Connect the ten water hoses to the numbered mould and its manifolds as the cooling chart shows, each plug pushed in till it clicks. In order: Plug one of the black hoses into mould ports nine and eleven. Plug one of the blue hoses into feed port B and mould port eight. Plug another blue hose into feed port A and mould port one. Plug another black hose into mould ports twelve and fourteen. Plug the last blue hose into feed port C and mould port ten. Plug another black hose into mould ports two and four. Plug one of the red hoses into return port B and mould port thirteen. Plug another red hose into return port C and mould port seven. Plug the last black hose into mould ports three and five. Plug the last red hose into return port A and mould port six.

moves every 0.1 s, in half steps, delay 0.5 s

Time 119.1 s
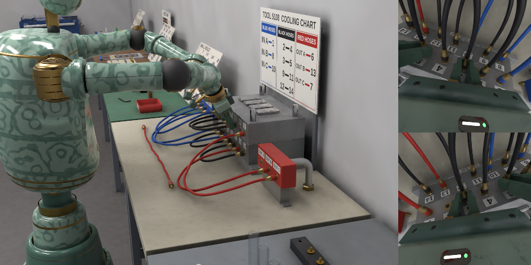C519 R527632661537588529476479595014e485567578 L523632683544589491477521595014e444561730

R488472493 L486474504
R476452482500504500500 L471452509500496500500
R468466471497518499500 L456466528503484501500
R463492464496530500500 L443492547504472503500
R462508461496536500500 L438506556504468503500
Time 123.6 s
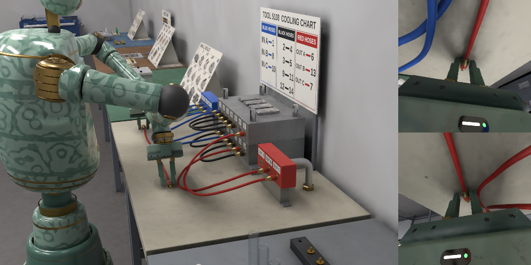C519 R473661606508591458598500520023e484582564 L439661755493591542401500484023e393570764

hold
hold
R485480496 L500484500
R473458495 L500468500
R476438496 L499462498
R488422494e505456487 L499460498
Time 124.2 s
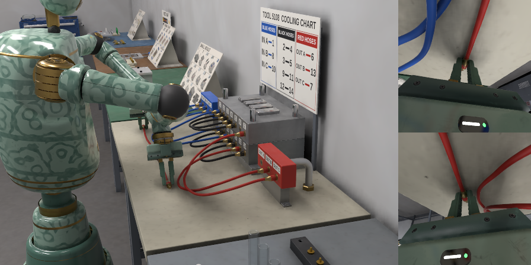C519 R473661606508591458598500520014e484582564 L439661755493591542401500484014e393570764

R505410491499496503500 L509448491500504500500
R519414484499488503500 L521436483500510500500
R536444472498478501500 L535428470500520500500
R549478464497470499500 L548428457500530500500
R556496460500464500500 L557448447502534499500
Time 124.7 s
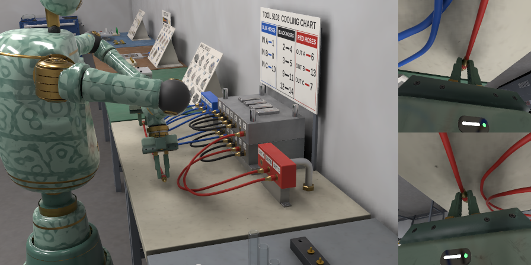C519 R469648605509591459598499520014e485575562 L439654755493591541401500484014e389567764

R560498463500462500500 L560470441502534499500
R558496468499462498500 L561482438499534498500e566478480
R555496472499464498500 L561486433498534496500
R554498474500464500500 L562486431498536496500
R555498476500462500500 L562486426496536497500
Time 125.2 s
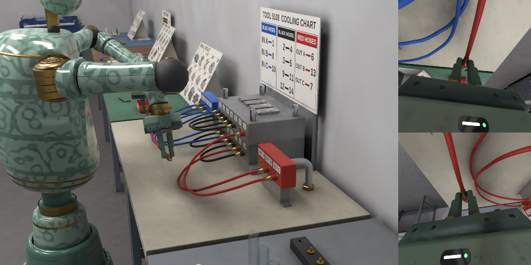C519 R478636599516591461592500539014e483561552 L448637747502591542400501502014e394561763

R555498481500462500500 L564486421496536497500
R553498486500464500500 L565486418498536496500
R550498490500464500500e486504471 L566486416497534495500
R548496495499464498500 L566486411496534495500
R546498498499464498500 L565488408496534495500
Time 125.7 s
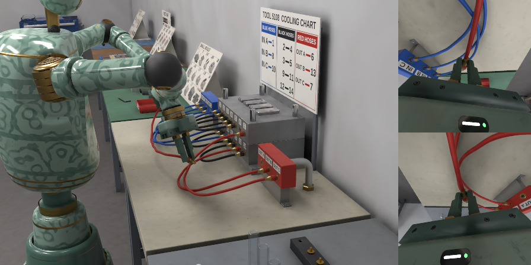C519 R494636591529591469573500569014e479556540 L465632729517591539406502535014e412556756

R547498502500464500500 L565488408496534495500
R545498505500466500500 L565488408495534494500
R541496507502466499500 L562490407493532494500
R538498511502468499500 L561492405494530496500
R537498513500468500500 L561492405494530496500
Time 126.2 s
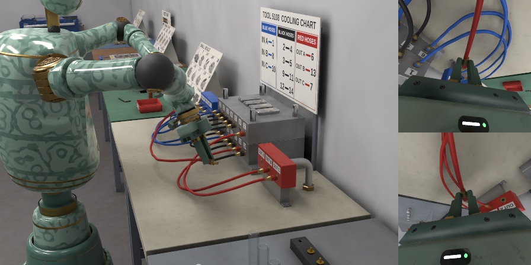C519 R509636588539590481544500590014e476556533 L484629706531591529423506563014e430554744

R536498516500468500500 L561494405494530496500
R534496520500470500500 L559494406493530494500
R532498520500472500500 L557494405493528494500
R531500523502472499500 L556494407494526496500
R530508521502474499500 L555504419494524496500
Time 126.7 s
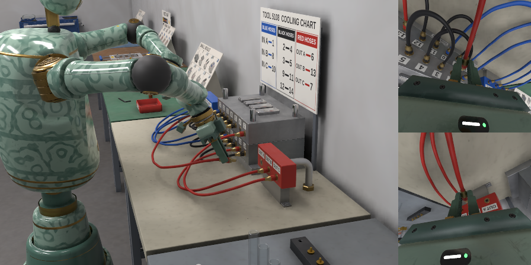C519 R521636590543590494513500599014e475557531 L501627680540590515445511583014e444556729

R528518518500480500500 L549516435494518496500
R525528515500488500500 L538528462496512497500
R520534510499494498500 L527534487
R511524504 L515524499
L504508503499500498500
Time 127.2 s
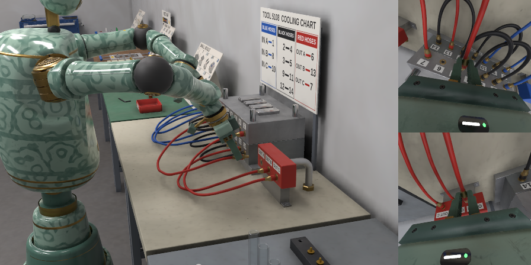C519 R530636596543590507485500599014e476558533 L517626654544590499470517594014e453561711

L498500501
hold
hold
hold
hold
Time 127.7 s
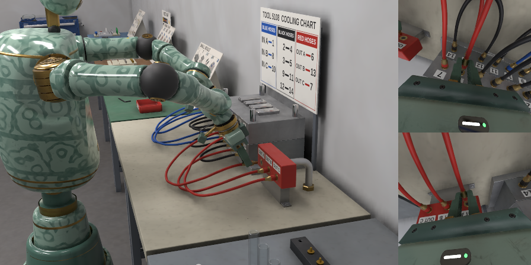C519 R536643599543590510477500597014e478563537 L525633646545589493477519595014e455567704

R504498500 L503494501
R512498501 L507492501499500503500
R511498504501498502500 L507494501
R508498503 L507498501500500500500
R510498502 L510498502
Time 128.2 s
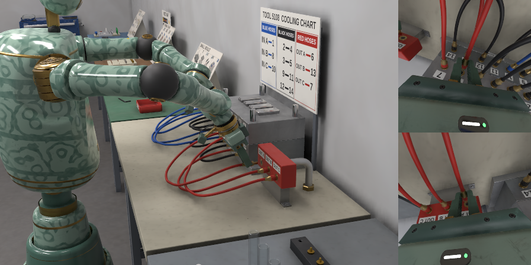C519 R536643598543590510477500597014e478562537 L525633646545589493477519595014e455567704

R512498503 L513498505
R518498505 L518500505
R522498505 L523500507
R530498508 L530500508
R533498509 L534500511
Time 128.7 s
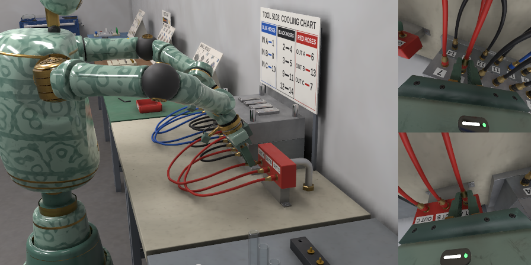C519 R539643599542590511476500597014e479563538 L528632647545589493477519595014e455567703

R532498507 L533500509
hold
R512498503501500493500 L513500505
R503498501 L504500503
R497498499 L496500500
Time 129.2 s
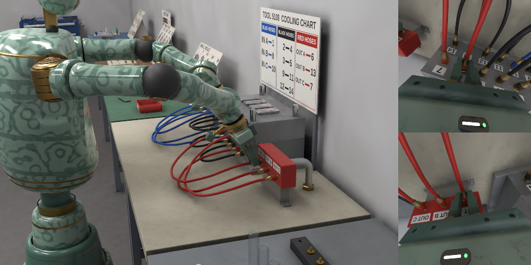C519 R542643600540591510476500597014e480564542 L531632648542590492477519595014e456568699

R493498499 L491500500
R493498499
hold
hold
R496498500500500500512 L494498501500500500512
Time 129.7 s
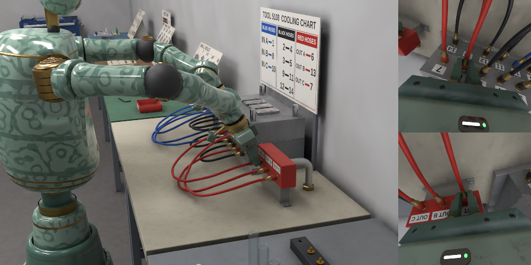C519 R543643600542590510476500597014e480563541 L531632648544589492477519595014e456568701

R496492500 L495494503
R486470498500502500500 L484472508501498502500
R474450492501504502500 L470454516501496502500e492470535
R462446485501510502500 L451452541504490500500
R456448481500516500520 L436460566507484501520
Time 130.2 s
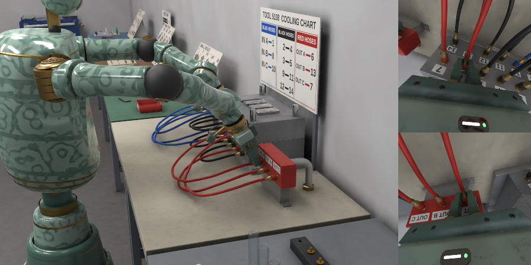C519 R542643600543590510476500597026e480564540 L531632648545589492478520596026e455568701

R455452479500520500500 L429468580508482503500
R456454477499520503530 L428472582509480505531
R455454475499520503500 L430472582509478505500
R453454476498520501527 L430472582507478506526
R454454477500522500500 L428472582508480507500
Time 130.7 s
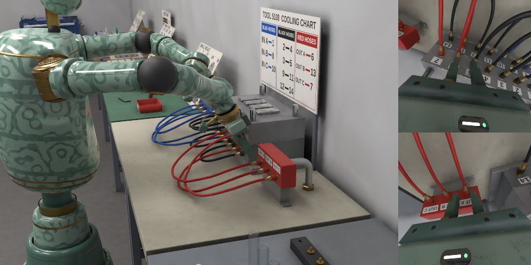C519 R535631597543590508483500599046e476556534 L521622656545589498471517594046e452559713

R454454477501522502507 L427472585510480506507
R456454477499520503500 L429472584510478506500
R456456477499520503500 L432472581508478507500
R462462480501518502500 L440476570507482506500
R471470485500514500500 L451482556506486504500
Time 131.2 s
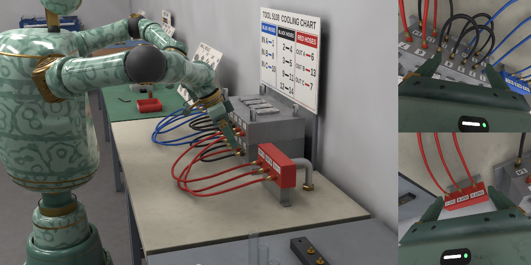C519 R523619590543590499502500600103e471549527 L502615679541590513453509588102e441548731

R482482491498508501500 L472488531504492503500
hold
hold
L500500500
hold
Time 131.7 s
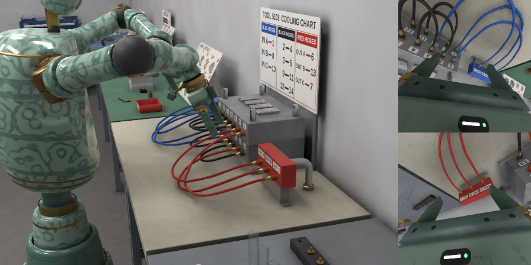C519 R512608585542590493518499598110e465543522 L485608699535590525439502579109e427541743

hold
hold
hold
hold
hold
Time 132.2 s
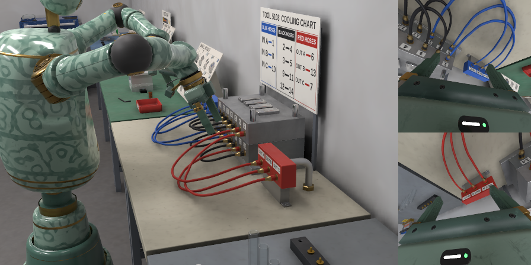C519 R512607584541591492520500598110e465543522 L484608700533591526438500578109e426540743

hold
hold
hold
hold
hold
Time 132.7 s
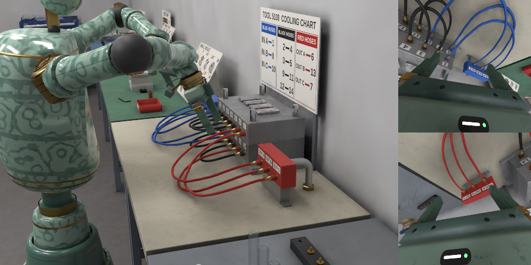C519 R512607584541591491520500598110e465543522 L484608700533591526438500578109e426540743

hold
hold
hold
hold
hold
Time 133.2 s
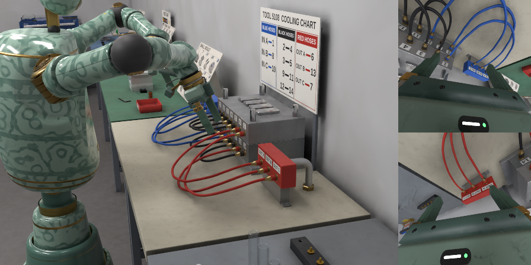C519 R512607584541591492520500598110e465543522 L484608700533591526438500578109e426540743

done
